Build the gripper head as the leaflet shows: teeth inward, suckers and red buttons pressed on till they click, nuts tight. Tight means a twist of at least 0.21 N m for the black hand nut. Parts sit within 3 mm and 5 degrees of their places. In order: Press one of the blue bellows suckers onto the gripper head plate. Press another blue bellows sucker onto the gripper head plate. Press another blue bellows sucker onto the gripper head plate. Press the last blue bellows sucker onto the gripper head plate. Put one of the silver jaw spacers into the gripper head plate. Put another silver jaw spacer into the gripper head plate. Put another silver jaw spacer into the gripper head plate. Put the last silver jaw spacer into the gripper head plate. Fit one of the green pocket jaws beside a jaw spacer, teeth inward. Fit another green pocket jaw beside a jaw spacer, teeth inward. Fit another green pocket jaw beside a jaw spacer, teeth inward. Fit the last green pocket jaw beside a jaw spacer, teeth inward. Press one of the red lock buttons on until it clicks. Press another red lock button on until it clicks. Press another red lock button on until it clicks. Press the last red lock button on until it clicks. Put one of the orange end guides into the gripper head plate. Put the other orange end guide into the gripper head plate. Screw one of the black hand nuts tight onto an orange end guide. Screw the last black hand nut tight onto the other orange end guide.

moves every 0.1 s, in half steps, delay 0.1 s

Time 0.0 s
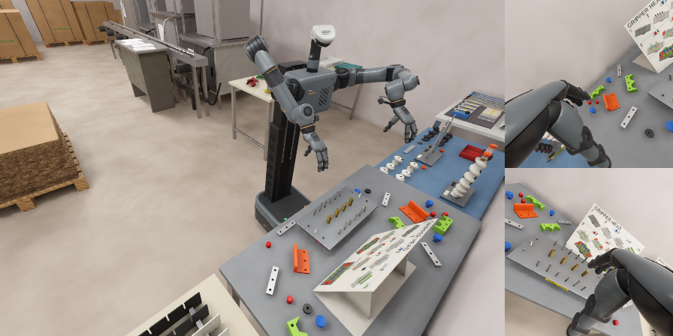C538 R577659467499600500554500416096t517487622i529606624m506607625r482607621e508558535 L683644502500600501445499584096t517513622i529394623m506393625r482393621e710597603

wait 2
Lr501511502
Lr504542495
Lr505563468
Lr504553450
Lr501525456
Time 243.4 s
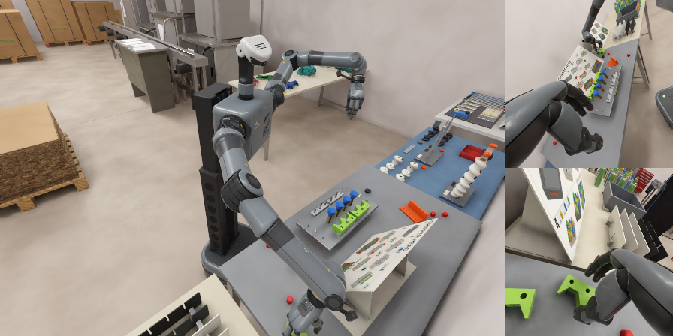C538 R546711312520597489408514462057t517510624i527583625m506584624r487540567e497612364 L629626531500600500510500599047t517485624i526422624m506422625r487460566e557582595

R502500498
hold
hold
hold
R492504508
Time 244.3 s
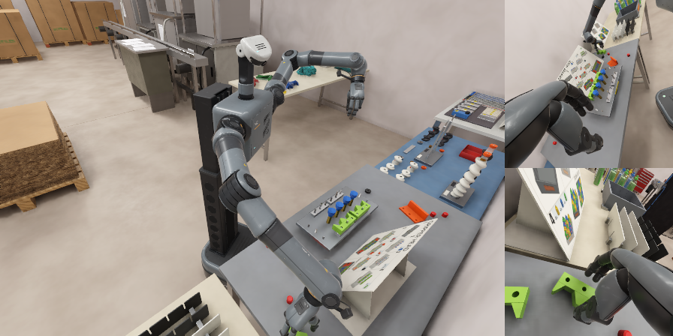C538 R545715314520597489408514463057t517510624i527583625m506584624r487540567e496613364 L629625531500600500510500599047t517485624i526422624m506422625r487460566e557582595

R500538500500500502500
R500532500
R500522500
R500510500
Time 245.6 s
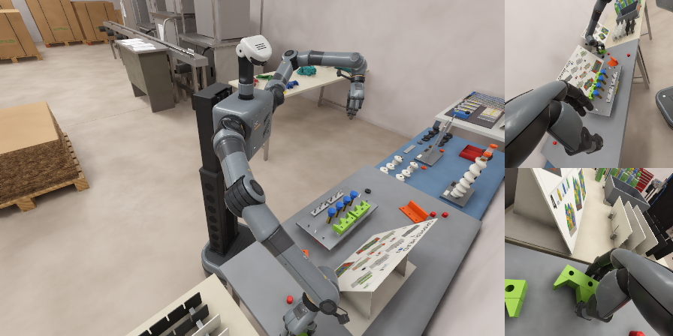C538 R545722314519598489408514462043t517517624i526576625m506577624r487540567e499618365 L629626531500600500510500599047t517485624i526422624m506422625r487460566e557582595

R500498500t500504500i500498500m500499500
Rt501517497i500494499m500494498r500500498
R500492500t502528493i499488498m500488497r500500497
R500482500t503531491i499485497m500486496
R500466500t503531491i499483496m500483495r500500497
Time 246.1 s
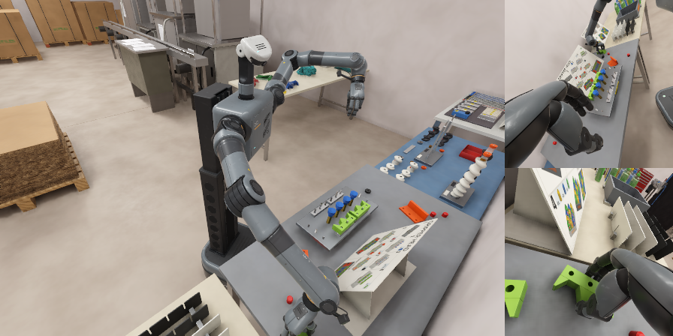C538 R545720314519598489408513463039t517521623i526575625m506576624r487540564e498617365 L629626531500600500510500599047t517485624i526422624m506422625r487460566e557582595

R500448502i499482496r500500497
R498450500
R500474500r500500497
hold
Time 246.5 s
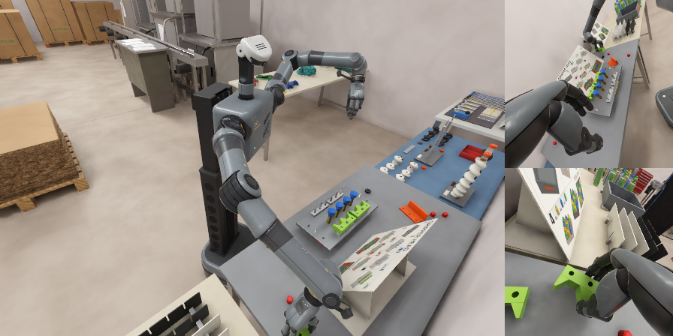C538 R544712314519597489408514463038t517520624i526575625m506575624r487540561e495611364 L629626531500600500510500599047t517485624i526422624m506422625r487460566e557582595

hold
R500500500r500501497
R500486504500502500500
R502462512500504500500
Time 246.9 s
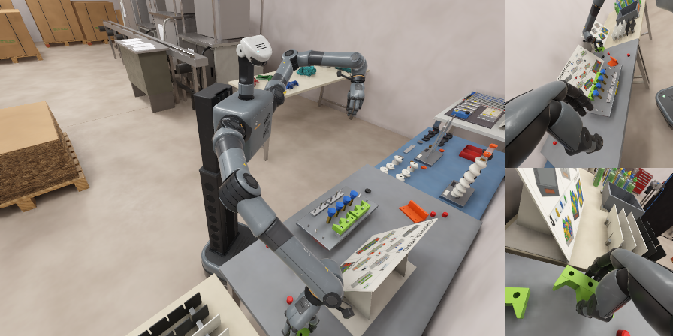C538 R545711314519598489408513463038t517520624i526575625m506575624r487541558e495611364 L629626531500600500510500599047t517485624i526422624m506422625r487460566e557582595

R509440530500508500500
R517432552500514500500r500501499
R524434573500520500500e500464502
R530440585500524500500e510468504
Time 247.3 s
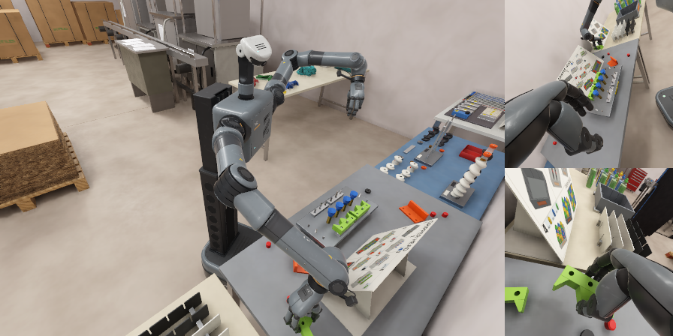C538 R547699322519597487406514470038t517520624i526575625m506575624r487542557e493603364 L629625531500600500510500599047t517485624i526422624m506422625r487460566e557582595

R532448593500528502500
R534456597502528502500
R536462601502528502500
R536466603502530502500
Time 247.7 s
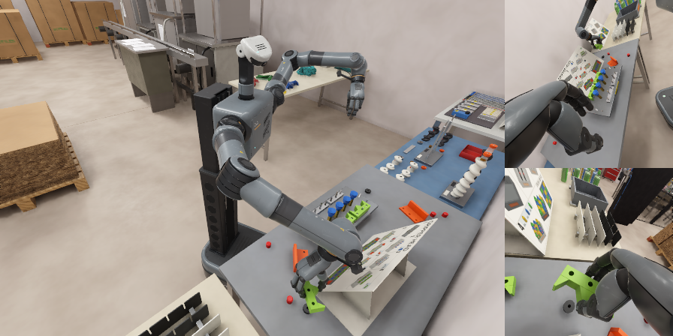C538 R554689342515597483402514489038t517520624i526575625m506575624r486542556e497600365 L629626531500600500510500599047t517485624i526422624m506422625r487460566e557582595

R536470603500530502500
R536474605500530500500
R536476605502530500500
R536478605502530500500e548498515
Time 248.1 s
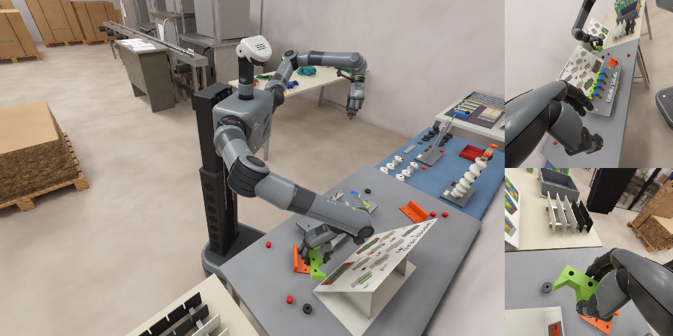C538 R561682364511597480402513511038t517520624i526575625m506575624r486542556e504600367 L629626531500600500510500599047t517485624i526422624m506422625r487460566e557582595

R538480605502532502500e550502517
R538482607502532502500e552508519
R538486605502530500500
R538490605502530500500
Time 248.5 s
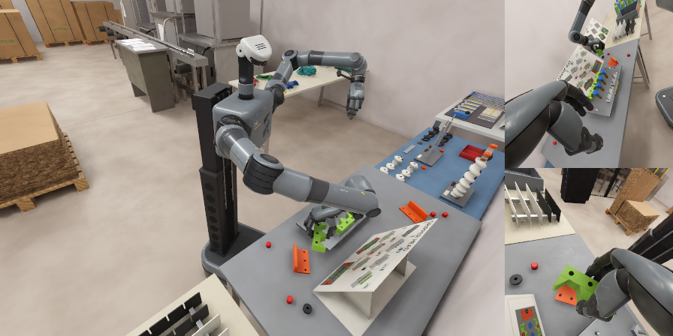C538 R569678386505598479407512533038t517520624i526575625m506575624r486542556e515601371 L629626531500600500510500599047t517485624i526422624m506422625r487460566e557581595

R536492605502532500500
R536494605502530500500
R536498605500530500500
R538502607500532500500
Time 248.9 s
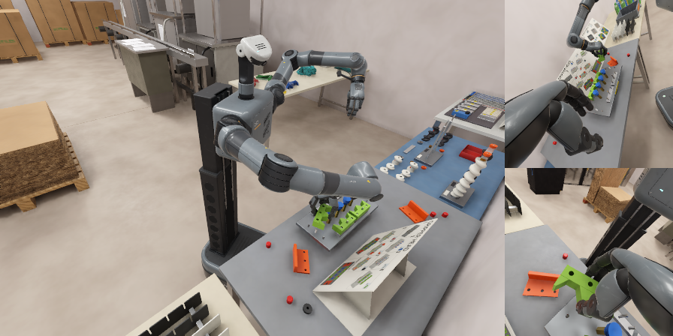C538 R576677408500598478416512554038t517520624i526575625m506575624r486542556e526604377 L629626531500600500510500599047t517485624i526422624m506422625r487460566e557581595

R538508605502530500500t504531490
R536514601502530498500
R530524589502526498500
R524536571502520498500
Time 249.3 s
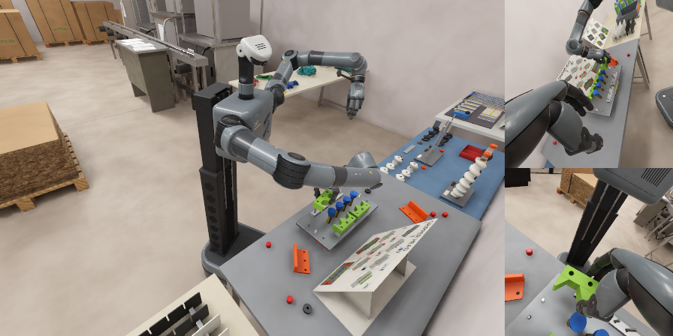C538 R584679430495598479431512571038t517520623i526575625m506575624r486542556e535609385 L629626531500600500510500599047t517485624i526422624m506422625r487460566e557581595

R517542544502514500500
R508544520
R502534504500502498500
R498516500
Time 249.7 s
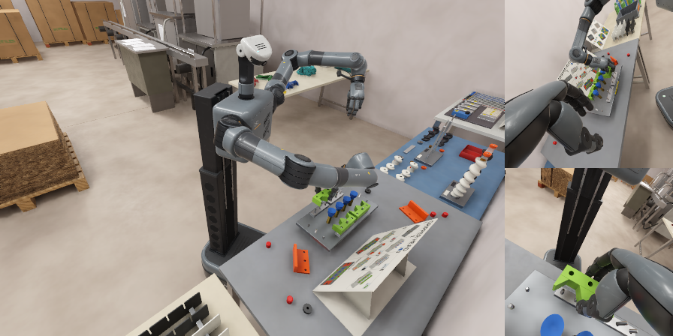C538 R587688439493598480437512577038t517520623i526575625m506575624r486542556e539615389 L629626531500600500510500599047t517485624i526422624m506422625r487460566e557581595

hold
hold
hold
hold
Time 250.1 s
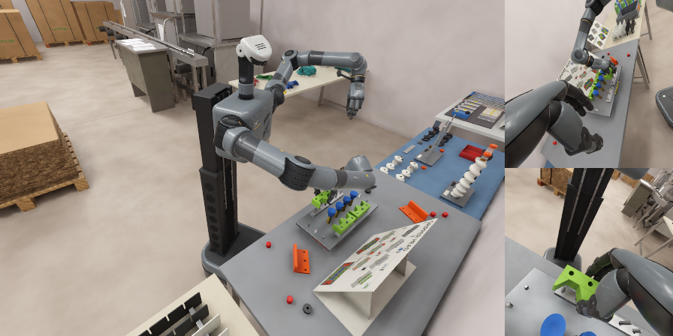C538 R586688439494598480437512577038t517520623i526575625m506575624r486542556e538615389 L629626531500600500510500599047t517485624i526422624m506422625r487460566e557581595

R508508494502500500500
R512516490
R510516494502500502500
R504510498
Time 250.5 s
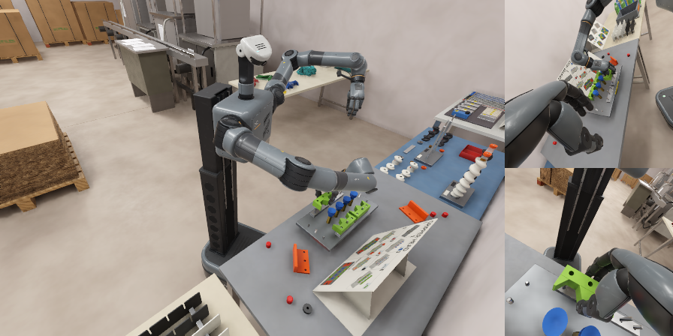C538 R588691437493598481437511577038t517520623i526575625m506575624r486542556e539617390 L629626531500600500510500599047t517485624i526422624m506422625r487460566e557581595

R500510500
R498510500
R498512500
R500512500
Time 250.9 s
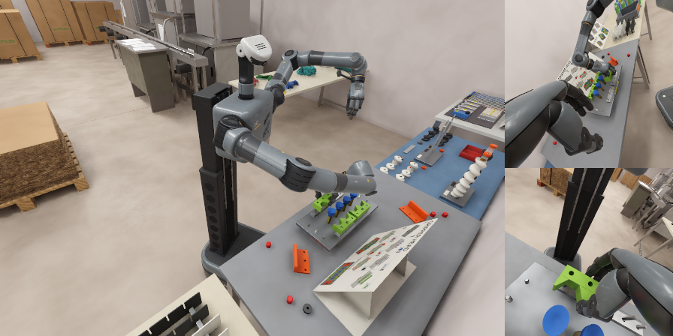C538 R588693437493598481437510577038t517520623i526575625m506575624r486542556e539618390 L629626531500600500510500599047t517485624i526422624m506422625r487460566e557581595

hold
hold
hold
R500514500
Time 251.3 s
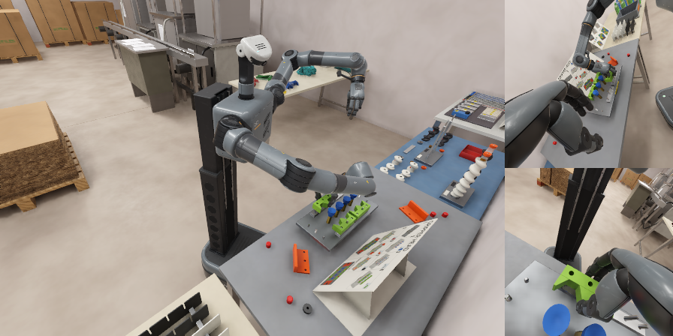C538 R588694437493598481437510577038t517520623i526575625m506575624r486542556e539618391 L629626531500600500510500599047t517485624i526422624m506422625r487460566e557581595

R500528500
R500534500
R500532500
R500524500
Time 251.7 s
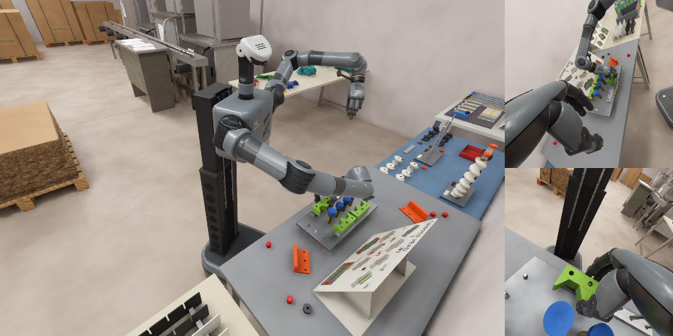C538 R588701437493598481437510577038t517520623i526575625m506575624r486542556e540622392 L629626531500600500510500599047t517485624i526422624m506422625r487460566e557581595

R500518500t505531491
hold
hold
hold
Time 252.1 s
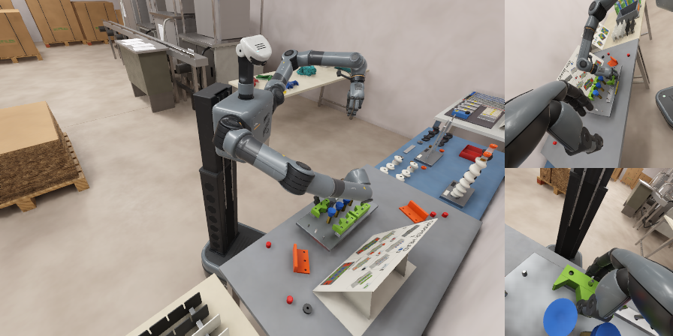C538 R588703438493598481437510577038t518520623i526575625m506575624r486542556e540623393 L629626531500600500510500599047t517485624i526422624m506422625r487460566e557581595

R500504498t503524494i499487497m500488496
Rt501508499i500496499m500496499
Rt500499500i500501500m500501500
Rt500499500i500501500m500501500
Rt500498500i500502500m500502500
Rt500498500i500502500m500502500
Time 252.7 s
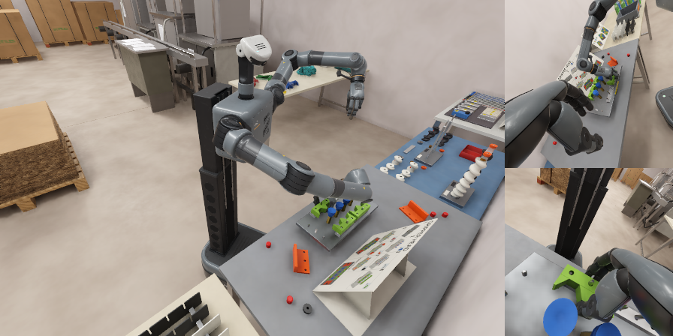C538 R588703437493598481437510577043t517518624i526577625m506577624r486542556e540623393 L629626531500600500510500599047t517485624i526422624m506422625r487460566e557581595

R500496500t500497500i500503500m500503500
R500474500
R500448500t500497500i500501500m500501500r500499502e496464488
R498436500t500499500i500499500m500498500r500499505
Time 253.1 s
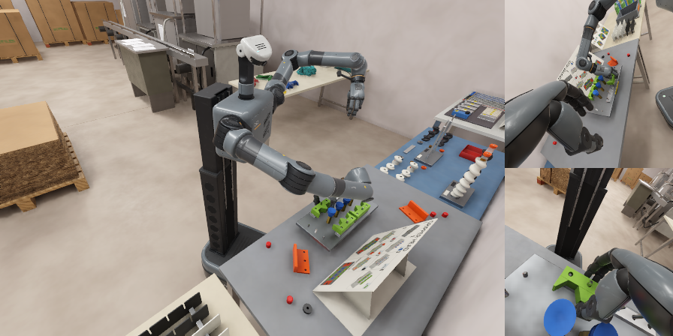C538 R588698437493598481437511577048t517515624i527580625m506580624r487542557e540620391 L629626531500600500510500599047t517485624i526422624m506422625r487460566e557582595

R498436500r500498506
R500436500t500501500r500498506
R500440500i500499500r500499505
R500464500r500500504
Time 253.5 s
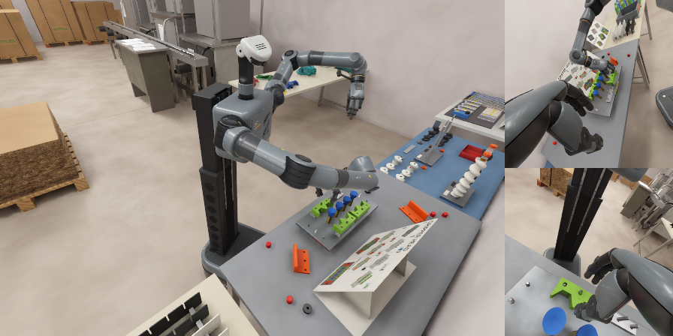C538 R588684437493598481437511577047t517515624i526578625m506578624r487540564e539612389 L629626531500600500510500599047t517485624i526422624m506422625r487460566e557582595

R500488500
hold
R500500500
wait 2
R498500502
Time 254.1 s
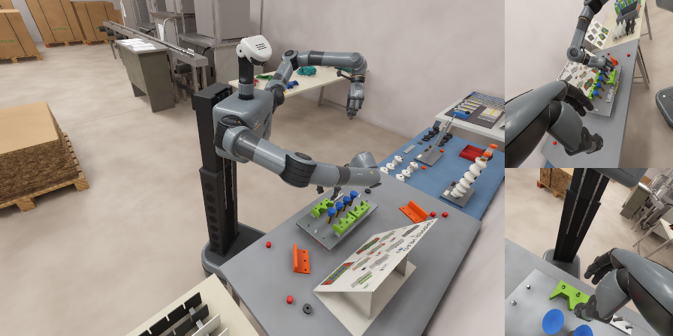C538 R588683437493598481437510577046t517515624i526578625m506578624r487540566e539612389 L629626531500600500510500599047t517485624i526422624m506422625r487460566e557582595

hold
hold
hold
B500500504
B500500516
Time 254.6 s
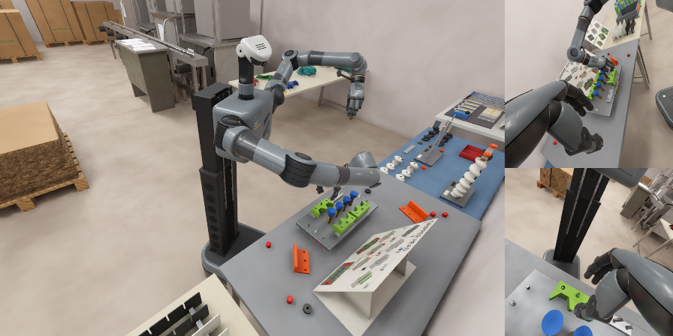C538 R588683438493598481436510576046t517515624i526578625m506578624r487540566e539612389 L629626531500600500510500600047t517485624i526422624m506422625r487460566e557582595

R498500500 B500500533
R500500504 L500500504 B500500550
L500500508 B500500561
L498500508 B500500568
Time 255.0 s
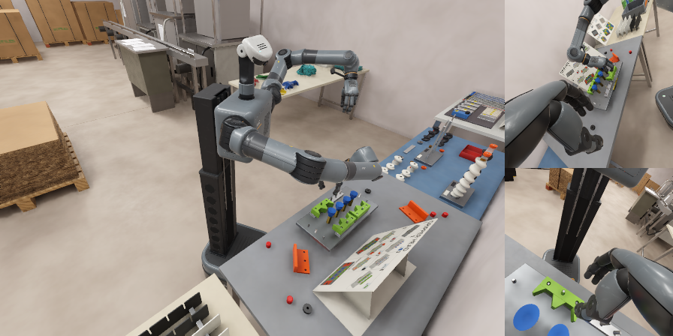C538 R596683454496598480426510566046t517515624i526578625m506578624r487540566e552612397 L622626553500600500495500600047t517485624i526422624m506422625r487460566e544582603

B500500571
B500500569
B500500563
B500500553
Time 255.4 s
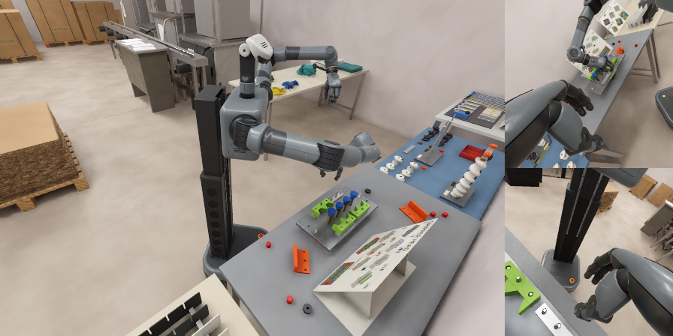C538 R601683474500598480415510552046t517515624i526578625m506578624r487540566e570612412 L609625576500600500477500597047t517485624i526422624m506422625r487460566e520581612

B500500540
L502500498 B500500523
R500500496 L502500496
L502498492
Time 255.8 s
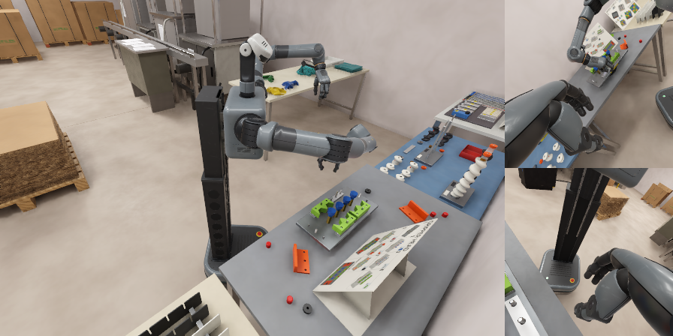C538 R602683484501598479411511545046t517515624i526578625m506578624r487540566e577612419 L602626586500600500469500595047t517485624i526422624m506422625r487460566e511581615

hold
R500500498
hold
hold
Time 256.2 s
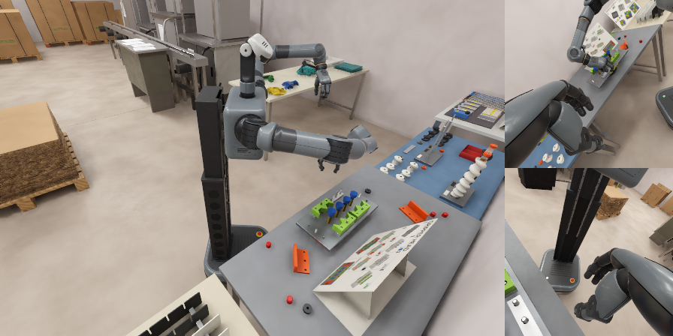C538 R602683483501598480411510545046t517515624i526578625m506578624r487540566e576612419 L603625585500600500470500595047t517485624i526422624m506422625r487460566e511582615

hold
hold
R492480486500496500500t499502500i500498500m500498500
R481460474500492498500t499505500i500495500m500495500
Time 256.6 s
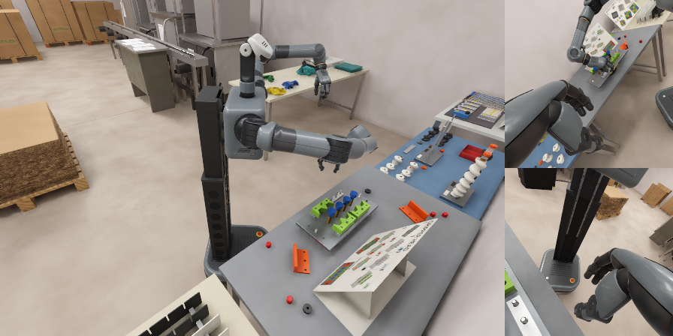C538 R602682482501598480411510544046t517515624i526578625m506578624r487540566e576611418 L603625585500600500470500595047t517485624i526422624m506422625r487460566e511582615

R465452453500486498500
R449456433500480498500t500505500i500495500m500495500
R444462419500476498500t501500500i500499500m500499500
R442470411500474498500t501507499i500496499m500496499r500500499
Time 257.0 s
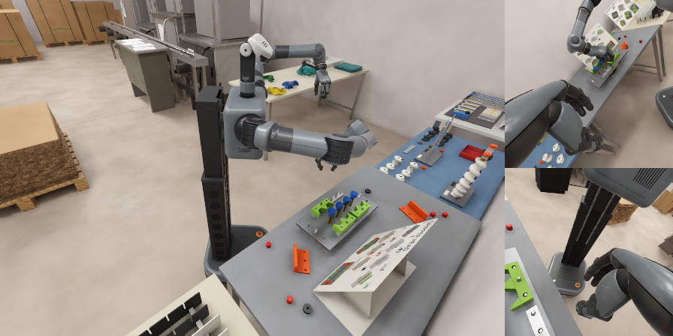C538 R593672469507598481406513531035t517520624i526572625m506572624r487540566e570603404 L602625585500600500470500595047t517485624i526422624m506422625r487460566e511582615

R442476407500474498500t500501500i500499500m500499500r500500501
R444480405498474498500t500505500i500498500m500498500r500501500
R446484403498474498500t501511498i500494500m500494499r500500498
R450488401500474500500t500499500i500500501m500501500r500500501
